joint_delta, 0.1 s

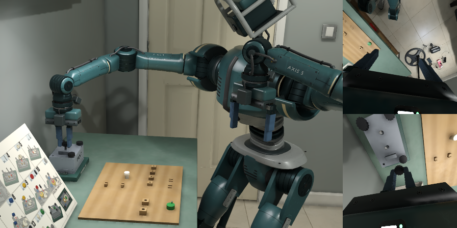R joints 96 39 -109 60 102 -80 -28, 586 -336 140, -1 0 -100, -72 69 0, 22. L joints 109 67 -79 130 115 -106 68, 308 248 314, 0 0 -100, 0 100 0, 110. Torso joints 364. Base. Camera 1094 943 671, -58 -76 -30, -80 59 3

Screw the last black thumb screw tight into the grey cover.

R462441523326505489288478 B500500500
